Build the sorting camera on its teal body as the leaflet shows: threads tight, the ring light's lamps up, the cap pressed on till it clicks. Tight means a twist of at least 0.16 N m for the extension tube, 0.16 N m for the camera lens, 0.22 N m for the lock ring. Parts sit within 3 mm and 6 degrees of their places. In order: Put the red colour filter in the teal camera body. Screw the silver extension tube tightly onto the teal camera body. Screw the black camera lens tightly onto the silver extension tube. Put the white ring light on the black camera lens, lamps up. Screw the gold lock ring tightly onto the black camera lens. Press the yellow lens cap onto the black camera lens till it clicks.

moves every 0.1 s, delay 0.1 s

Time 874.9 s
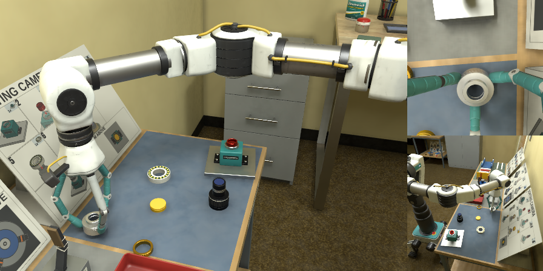C531 R441635388500600499435500576043t500472699i524514699m475514699e515561439

R539450531500477500500
R550463540500476500500
R558477546500476499500
R566490551500476499500
R570496554501476499500e559501562
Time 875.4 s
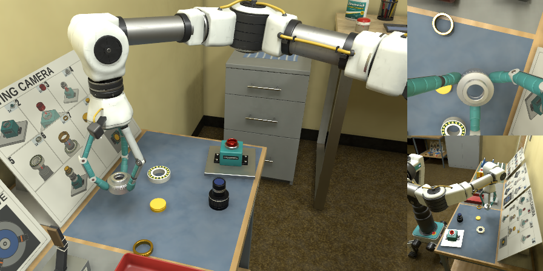C531 R456618401499600499415499553043t500472699i524514699m475514699e527553457

R574499557501475499500e566503560
R575499558501475499500e572503556
R575499558500475498500
R573500556500476498500
R569500553500476498500
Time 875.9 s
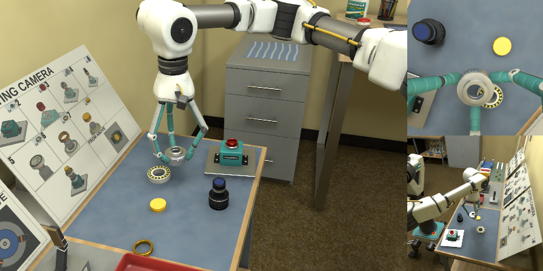C531 R485617424498600500402498522043t500473699i524514699m475514699e553554481

R564500549500476499500
R556499543500476499500
R548499536501478499500
R536499527501483499500
R525499518501488499500
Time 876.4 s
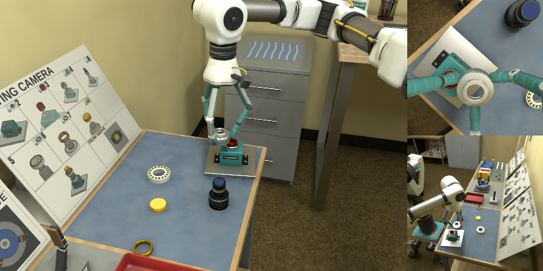C531 R510617444499600499401499488043t500472699i524514699m475514699e583557493

R514498510
hold
hold
hold
hold
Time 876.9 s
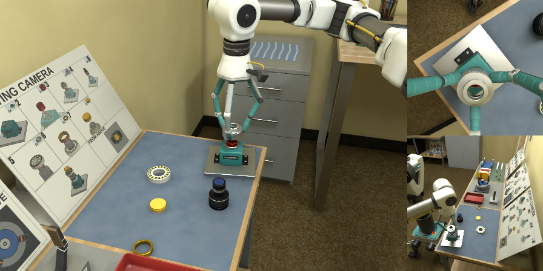C531 R516617449500600500402500478043t500472699i524514699m475514699e591558494

R500502498
R500506498
R501510498
R501512498
R501511498
R500509498
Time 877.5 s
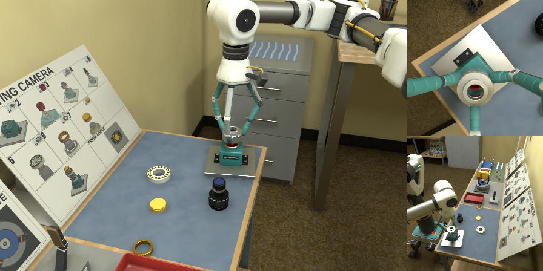C531 R516620449500600500402500478043t500472699i524514699m475514699e591558494

R500507499
R501506499
R501505499
R501504499
R500503499
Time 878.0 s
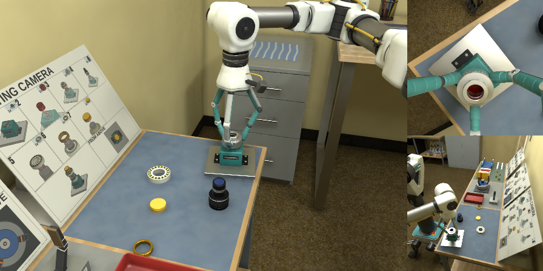C531 R516624449500600500402500478043t500472699i524514699m475514699e592559494

R500502499
hold
hold
R501500499500513500500e505497501
R501500499500529500500
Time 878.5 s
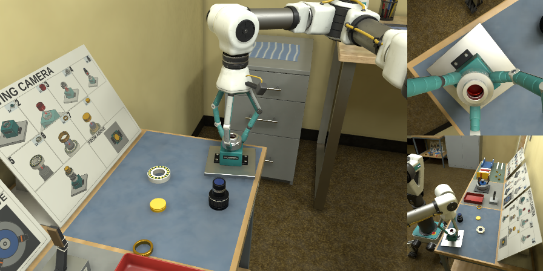C531 R516625449500600500402500478043t500472699i524514699m476514699e592560494

R501500498500549500500
R501500498500564500500
R500500498500574500500
R500500498500579500500
R500500498500580500500e501500500
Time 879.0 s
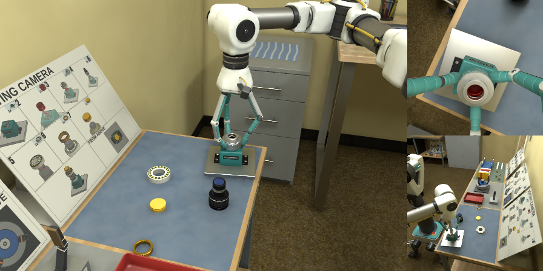C531 R516625449500600500408500540043t500472699i524514699m476515699e592559495

R501500499500580500500t500513497m516488495
R501500499500580500500i482491495
R501500499500580500500
R501500499500580500500e502500500
R501500499500580500500
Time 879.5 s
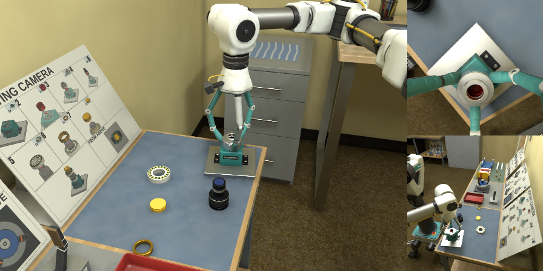C531 R516625449500600500495500600043t500472699i524514699m476514699e592559495

R501500499499581500500
R501500499499581500500e504497500
R501500499499581499500
R501500499500580499500
R501500498500580499500
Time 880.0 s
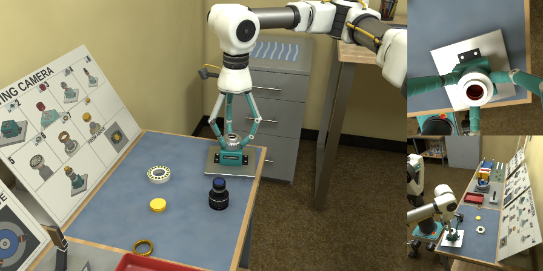C531 R516625449499600499587501549043t500472699i524514699m475514699e592558495

R501500498500580499500
R501500498500580500500
R501500499500580500500e502501500
R501500499500579500500
R501500499500580500500
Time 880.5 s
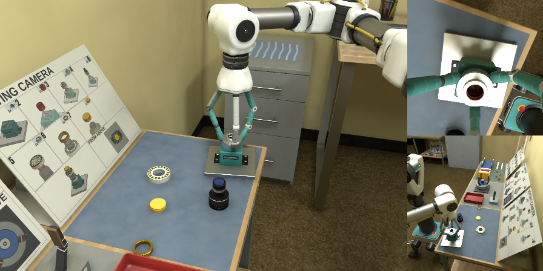C531 R516625449500600500583500444043t500472699i524514699m475514699e592559495

R501500498500580500500e502499500
R501500498500580499500
R501500498499580499500
R501501499499578500500
R501500499500569500500
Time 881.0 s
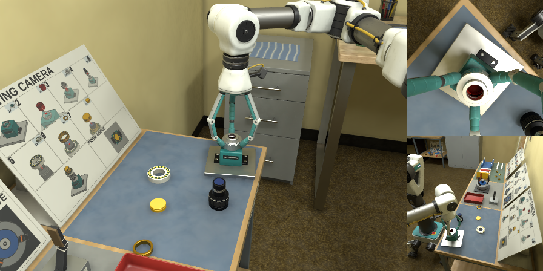C531 R516625449500600500487500401043t500472699i524514699m475514699e592559494

R501500499500555500500t500510498i487492496m513492496e503498500
R500500499500536500500t500503499i496497499m505497499
Rt500499500i501500500m499500500
Rt500499500i501501500m499500500
R501500499t500498500i501501500m498500500
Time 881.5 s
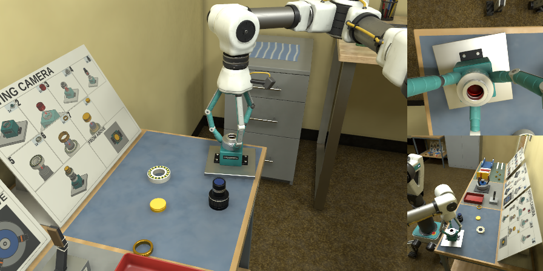C531 R516625449500600499425499434045t500471699i525514699m475515699e592558494

Rt500498500i501501500m498501500
R501499498t500495500i504503500m495502500
Ri504503500m496503500
Rm498502500
hold
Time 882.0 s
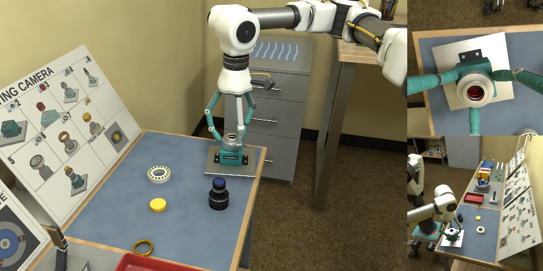C531 R516626449500600499424499435055t500466699i529517699m470517699e592558495

Ri501500500
Rt500499500
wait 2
R501498499500487500500
R500498499500473500500
R500498499500454500500
R500498499500440500500
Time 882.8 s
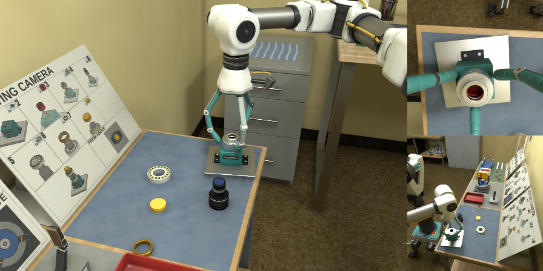C531 R516625449500600499436499423058t500465699i531518699m470518699e592558495

R501498499501430500500
R501498499501426501500
R501498499500425501500e502500500
R501499499500425500500
R500499499500425500500
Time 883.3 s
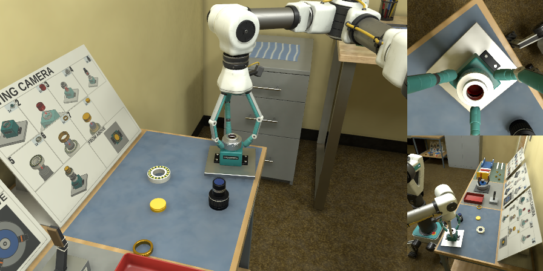C531 R516625449500600499526499404058t500465699i531518699m470518699e592559494

R500499498500425501500
R501499498500425501500e503499500
R501499498500425501500
R501498499501425501500
R500498499501425501500
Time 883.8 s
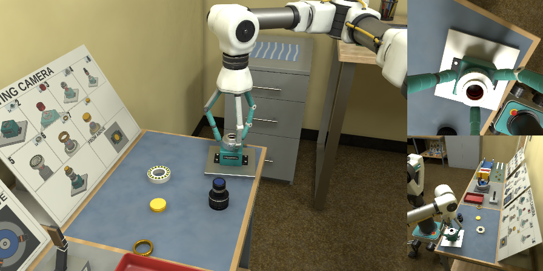C531 R516625449500600499597500474058t500465699i531518699m470518699e592559495

R501499499500425501500
R501499499500425500500e501501500
R501499499500425500500
R500499499500425500500
R500498499500425501500
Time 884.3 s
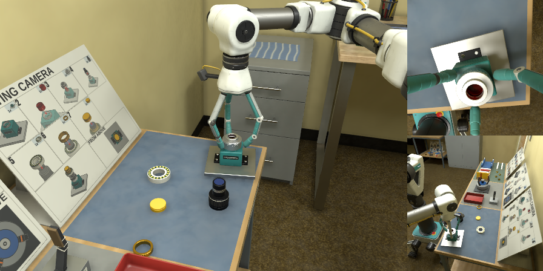C531 R516625449500600499571500570058t500465699i531518699m470518699e592559495

R501498498500425501500e503499500
R501499499500425501500
R501499499500426501500t500502500i498499500m502499500
R501499499500435500500t500504500i496498500m504498500
R500499499500447500500
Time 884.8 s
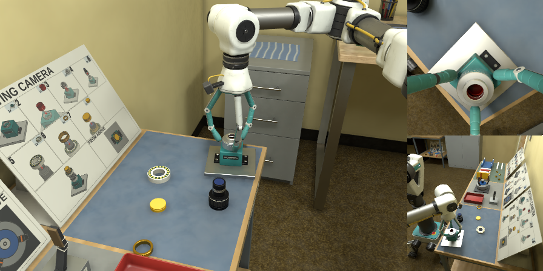C531 R516625449500600499476501597056t500466699i530517699m470517699e592559495

R500499498501466500500t500504500i496498500m504498500
Rt500504500i496497500m504498500
Rt500504500i496497500m504498500
R501498499500501500500t500499500i500499500m500499500
R501498499500513500500t500505499i493496498m507496498
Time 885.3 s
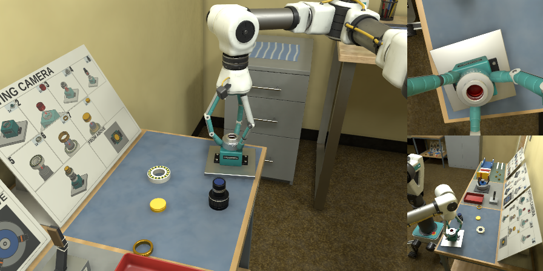C531 R516625449500600500441500581046t500470699i525515700m474515700e592560494

R501498499500527500500t500510497i487492496m514492496
R501499499500545500500t500514496i482490494m518490494e504499501
R501499499500560500500
R501498499500570500500i482491495m516489495
R501498499500574500500e503498500
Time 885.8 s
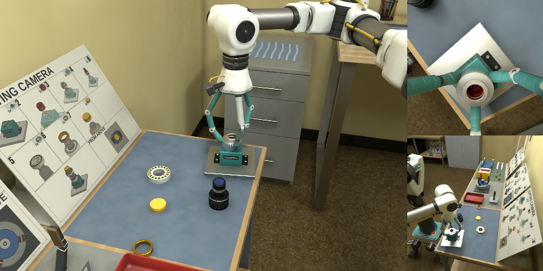C531 R516625449500600500488500599044t500472698i525514699m476515699e592559495

R501498499500575500500
R501498499500575500500
R501498498500575500500
R501498499500575500500
R501498498500575500500e501500500
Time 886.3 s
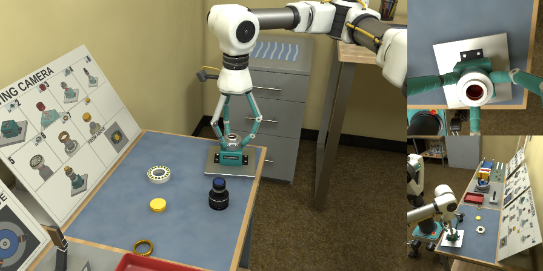C531 R516625449500600500579501561044t500471698i524514699m476514699e592559494

R501498499500575500500
R500498499500576500500
R500498499500576500500e501499500
R500498499500576500500
R501498499500575500500
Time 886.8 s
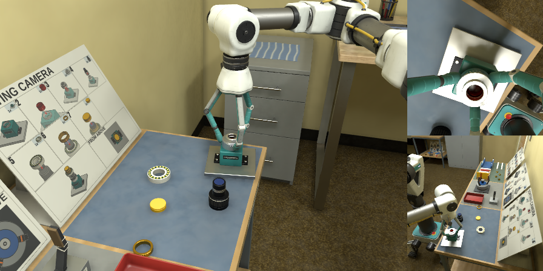C531 R516625449500600500593500462044t500472698i524514699m475514699e592559495

R501499499499575500500
R501498499499575500500e504498500
R501498499500575500500
R500498498500575499500
R500499498500575499500
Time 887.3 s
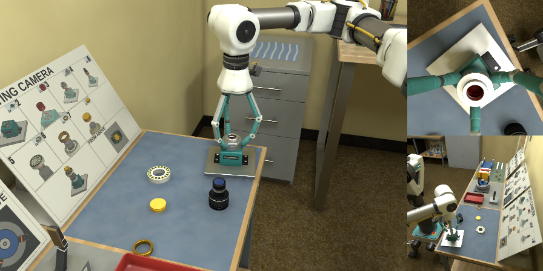C531 R516625449499600499514500401044t500472698i524514699m475514699e592558495

R500499499500574499500
R501498499500565500500
R501498499500553500500t500509498i487493496m513492496
R501498499500534500500t500503500i495498499m504497499
R501498499500518500500t500499500i501500500m499500500
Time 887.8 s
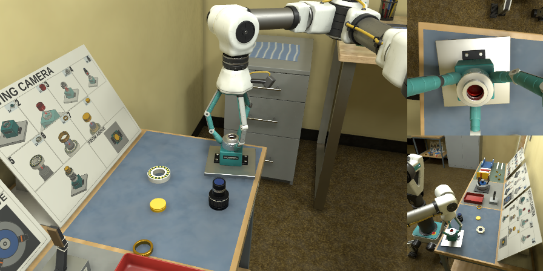C531 R516625449500600499431499428044t500472698i525514699m475515699e592559495

Rt500499500i501500500m499500500
Rt500498500i501501500m498500500
Rt500498500i501501500m498501500
Rt500497500i502502500m497501500
Rt500498500
Rt500498500i503502500m498501500
Rm498501500
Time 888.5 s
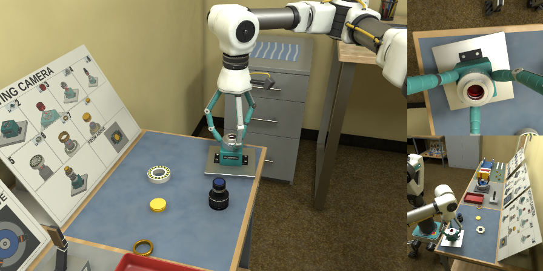C531 R516625449500600499424500435054t500467699i529517699m471517699e592559495

Rt500498501
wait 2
R500499498500487500500e501496500
R500499498500473500500
R500499499500454500500
R501499499500440501500
R501498499500430501500
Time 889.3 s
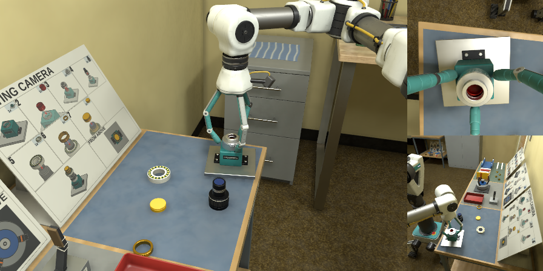C531 R516625449500600499441499419057t500465700i530518699m470517699e592558494

R501498499500426501500
R501499499501425500500
R501499499501425500500e503499501
R500499498501425501500
R500498498500425501500
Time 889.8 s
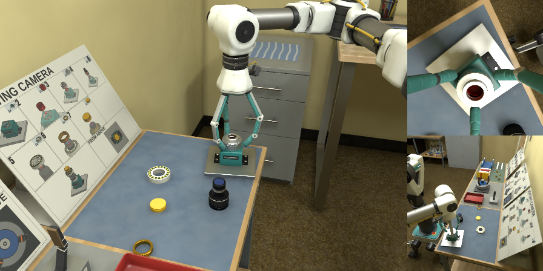C531 R516625449500600499536499407057t500465700i530518699m470517699e592559494

R501499498500425501500
R501499499500425500500
R501499499500425500500e504500501
R500498499500425501500
R500498499500425501500
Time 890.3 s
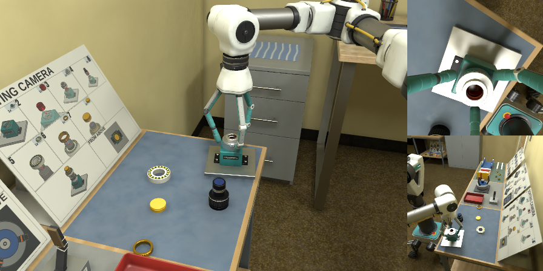C531 R516625449500600499599500484057t500465700i530518699m470517699e592559495

R501498499500425501500
R501499499501425501500
R501499499501425501500e502500500
R501499498501425500500
R500498499500425500500
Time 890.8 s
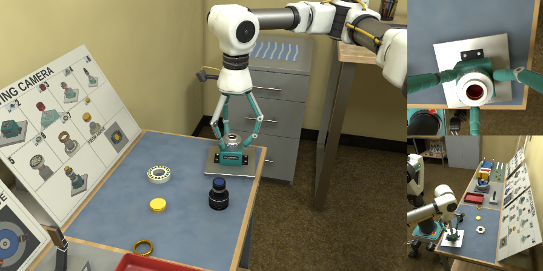C531 R516625449500600500564501577057t500465700i530518699m470517699e592559495

R500499498500425500500
R500499499500426500500t500503500i498499500m502499500
R501499499500435500500t500505500i496497500m504498500e504499501
R501499499500447500500t500505500
R501498499500466500500t500505500i496497500m504498500
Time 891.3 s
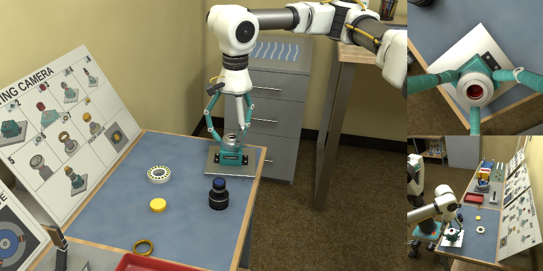C531 R516625449500600500468500595053t500468700i528517699m471517699e592560494

Rt500505500i496498500m504498500
Rt500501500i500499500m504498500
R501499499500501500500t500503499i497498499m503498499
R501499499500513500500t500509497i490494497m509495497
R500499499500527500500t500514496i483490495m515491495
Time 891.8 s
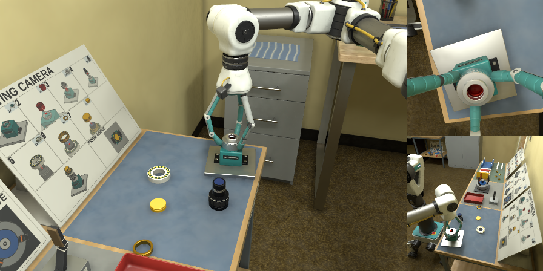C531 R516625449500600500441501581047t500470700i526515700m474515700e592559494

R500498499500545500500t500515496i481489494m516490495
R500498499500560500500i481490495
R500498499500570500500
R501498499500574500500i482491495e503498500
R501498499500575500500i483491495
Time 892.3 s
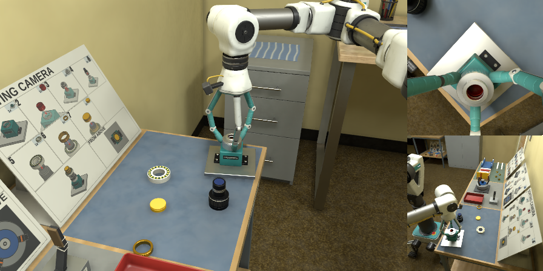C531 R516626449500600499498501600044t500472699i525514699m476514699e592560495

R501498499500575500500
R501498499500575500500
R501498499500575499500
R501498499500575499500e501499500
R501499499500575499500
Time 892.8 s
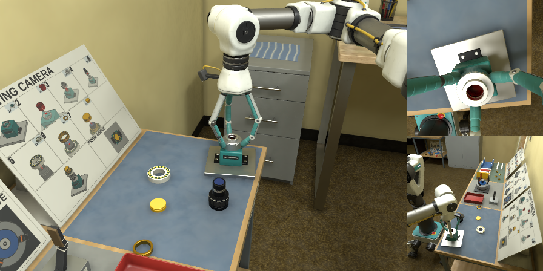C531 R516626449499600499585501552044t500472699i525514699m476514699e592559495

R501498499500575500500
R501498499500576500500
R501498499500576500500
R501498499500576499500e501498500
R501499498500575499500i483490495m516489495
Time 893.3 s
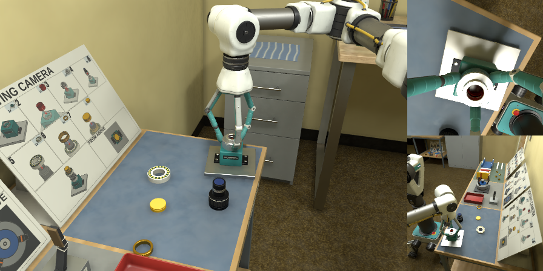C531 R516626449499600499588500453044t500472699i525514699m475515699e592559495

R501498498500575499500
R501498498500575500500
R501498499500575500500
R501499499500575500500e504499501
R501499499500574500500
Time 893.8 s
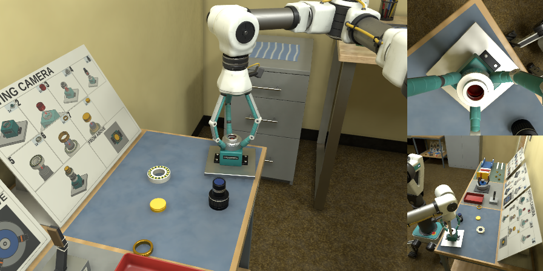C531 R516626449500600500503500400044t500472699i525514699m475514699e592559494

R501498498500565500500
R501498498500553500500t500510498i487492497m512492497
R501498498500534500500t500503499i495497499m504497499
Rt500499500i500501500m499500500
Rt500499500i501501500m499501500
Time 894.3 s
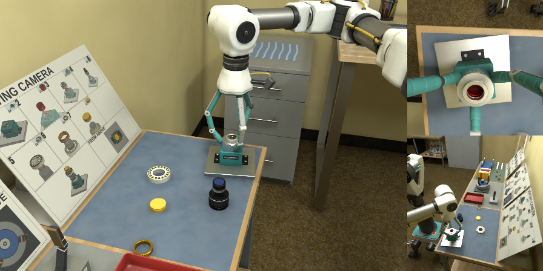C531 R516626449500600500428500431044t500472699i525515699m475515699e592559495

Rt500499500i502501500m499501500
R500499499t500498500i502501500m498501500
Rt500496500i503502500m497502500
Ri503502500m497501500
Rt500497500
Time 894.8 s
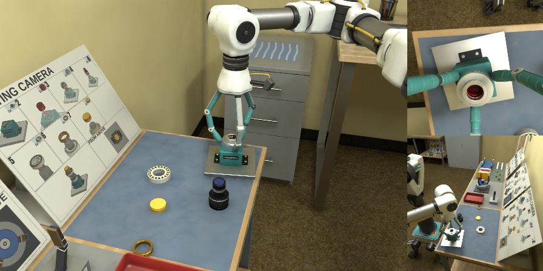C531 R516626449500600500424500435053t500467699i528517699m471517699e592559494

hold
Ri501500500
Rm499501500
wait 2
R501498499500488500500
R501498499500473500500
R501498499500454500500
R501498499500439500500e502498500
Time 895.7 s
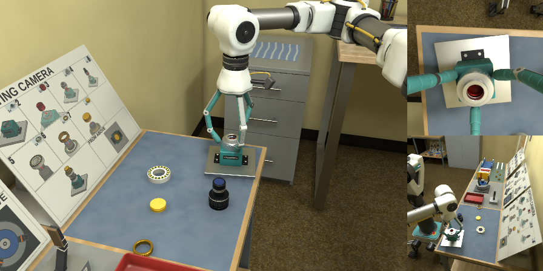C531 R516626449500600500435500424057t500465699i530517699m470518699e592559494

R500498499500430500500
R500498499500426501500
R501499498500425501500
R501499498500425501500
R501499498501425500500
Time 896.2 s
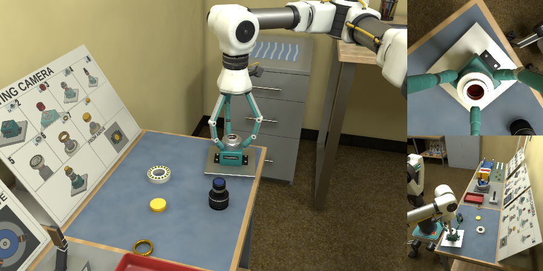C531 R516625449500600499526499403057t500465699i530517699m470518699e592559495

R500499499501425500500e500500500
R500498499501425501500
R501499499500425501500
R501498499500425501500
R501499499500425500500e502499500
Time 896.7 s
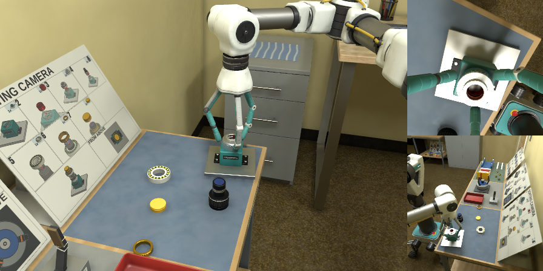C531 R516625449500600499596500474057t500465699i530517699m470518699e592559495

R500499499500425500500
R501499498500425500500
R501498498500425501500
R501499499500424501500
R501499499500424501500
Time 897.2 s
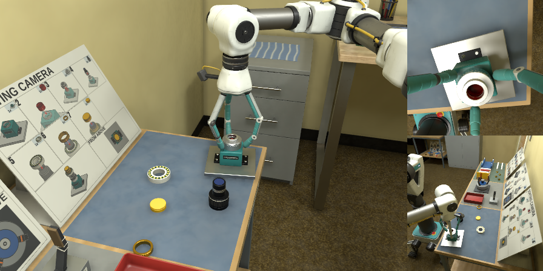C531 R516625449500600499571501570057t500465699i530517699m470518699e592559494

R501499499500425500500e501498500
R500498499500425501500
R500498499500427501500t500502500i498499500m502499500
R500498499500435501500t500504500i496498500m504498500
R501499499501447500500
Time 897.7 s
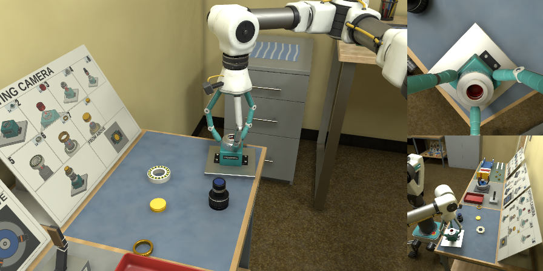C531 R516625449500600499476501597055t500466699i529517699m470517699e592559495

R501499499501466500500t500504500i496498500m504498500
R501499498t500504500i496498500m504498500
R501499498500494500500i496497500m503498500
R501499499500501500500t500499500i500499500m499500500
R501499499500513500500t500506499i491494498m508495498
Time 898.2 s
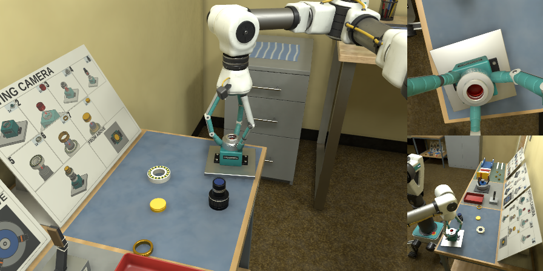C531 R516625449500600500441500581046t500471699i525515700m475515699e592559494

R501499499500527500500t500514496i482489494m518489494
R501499499500546500500t500520494i475485491m525486492
R501499499500561500500i475486491m523486492e502499500
R500498499500571500500t500518495
R500498499500575500500i474487491m522485492
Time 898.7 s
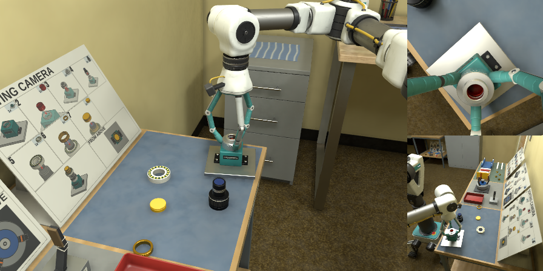C531 R516626449500600500488500599042t500472698i525514699m477515699e592560495

R500498499500576500500
R501498499500576500500e502500500
R501498499500576500500
R501498499500577500500
R501498499500577500500e502499500
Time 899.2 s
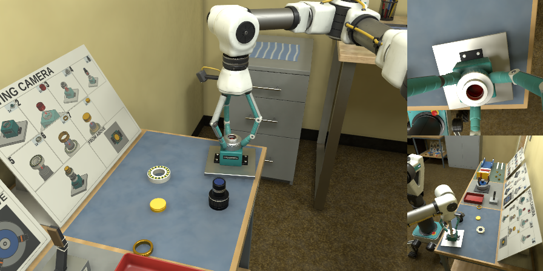C531 R516626449500600500580500559042t500472698i524514699m476514699e592559495

R501498499500577500500
R501498499500576500500
R501498499500576500500
R501498499500576500500e502498500
R501498499500577500500
